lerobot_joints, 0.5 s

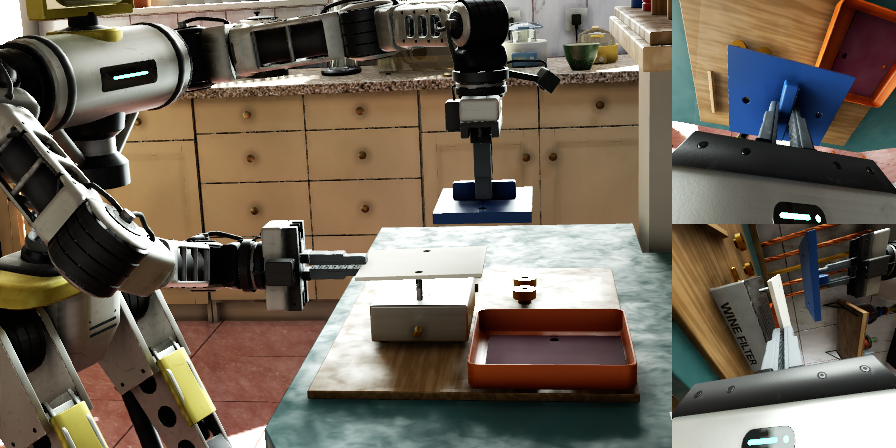R joints 59 19 -114 112 -43 -88 16, 431 26 92, 95 31 0, 0 1 100, 4. L joints 97 16 -93 56 -84 92 -122, 573 113 181, 0 0 -100, 31 -95 0, 16. Torso joints 388. Base. Camera 1087 -1208 469, -47 85 -22, 88 47 -6
{"right_j1.pos": 58.9, "right_j2.pos": 19.5, "right_j3.pos": -113.9, "right_j4.pos": 112.2, "right_j5.pos": -42.6, "right_j6.pos": -87.6, "right_j7.pos": 16.1, "right_grip.pos": 3, "left_j1.pos": 96.9, "left_j2.pos": 15.5, "left_j3.pos": -93.5, "left_j4.pos": 55.7, "left_j5.pos": -83.7, "left_j6.pos": 92.5, "left_j7.pos": -122.0, "left_grip.pos": 14, "t1.pos": 388.1, "forward.pos": 0.0, "left.pos": 0.0, "turn_left.pos": 0.0}

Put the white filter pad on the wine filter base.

{"right_j1.pos": 56.6, "right_j2.pos": 18.2, "right_j3.pos": -116.2, "right_j4.pos": 106.8, "right_j5.pos": -45.2, "right_j6.pos": -86.9, "right_j7.pos": 20.1, "right_grip.pos": 0, "left_j1.pos": 97.0, "left_j2.pos": 15.6, "left_j3.pos": -93.4, "left_j4.pos": 55.8, "left_j5.pos": -83.7, "left_j6.pos": 92.5, "left_j7.pos": -121.9, "left_grip.pos": 0, "t1.pos": 388.9, "forward.pos": 0.1, "left.pos": 0.0, "turn_left.pos": 0.0}
